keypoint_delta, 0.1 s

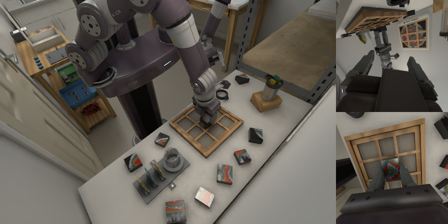R 100 549 413, 15 98 12, 64 -1 -77, 41. L 146 476 612, 3 11 -99, 90 -43 -2, 94. Base. Camera 611, -9 77 63, 99 12 0

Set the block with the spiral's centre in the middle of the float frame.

R499500500507500493495500507 L500500500500500501500500501
